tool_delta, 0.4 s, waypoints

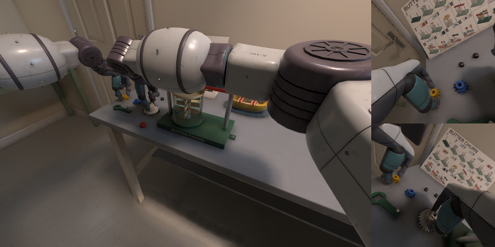R -156 331 574, 0 100 0, 31 0 95, 11, tips 21 34 153, 23 79 154, 9 54 88. L -313 346 695, -1 100 0, -27 0 -96, 20, tips 21 -30 153, 23 -86 155, 9 -54 92. Base. Camera 372, 0 61 79, 100 0 0

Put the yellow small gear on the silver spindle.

R500500499500500500489t501518495i502483495m500500493 L501500500500500500494t500495500i500505500m500500500 B500500500
